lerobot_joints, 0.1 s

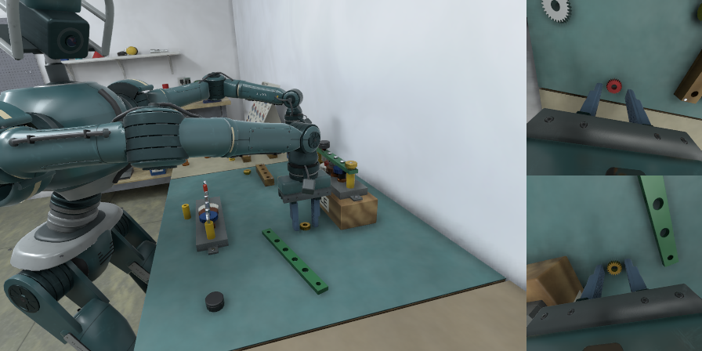R joints 94 0 -110 52 -74 77 -62, 563 2 15, 0 0 -100, -93 -38 0, 37. L joints 103 60 -115 73 -79 79 -57, 513 452 37, 0 0 -100, -93 -38 0, 42. Torso joints 347. Base. Camera 593 -595 384, -18 91 -37, 98 16 -8
{"right_j1.pos": 94.0, "right_j2.pos": -0.1, "right_j3.pos": -110.1, "right_j4.pos": 52.4, "right_j5.pos": -74.3, "right_j6.pos": 76.7, "right_j7.pos": -62.1, "right_grip.pos": 34, "left_j1.pos": 102.8, "left_j2.pos": 59.7, "left_j3.pos": -115.2, "left_j4.pos": 72.7, "left_j5.pos": -79.2, "left_j6.pos": 78.6, "left_j7.pos": -57.3, "left_grip.pos": 38, "t1.pos": 346.7, "forward.pos": 0.0, "left.pos": 0.0, "turn_left.pos": 0.0}

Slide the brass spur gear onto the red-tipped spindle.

{"right_j1.pos": 94.0, "right_j2.pos": -0.2, "right_j3.pos": -110.2, "right_j4.pos": 52.5, "right_j5.pos": -74.3, "right_j6.pos": 76.6, "right_j7.pos": -61.4, "right_grip.pos": 0, "left_j1.pos": 102.8, "left_j2.pos": 59.6, "left_j3.pos": -115.2, "left_j4.pos": 72.7, "left_j5.pos": -79.2, "left_j6.pos": 78.6, "left_j7.pos": -57.3, "left_grip.pos": 38, "t1.pos": 346.7, "forward.pos": 0.0, "left.pos": 0.0, "turn_left.pos": 0.0}
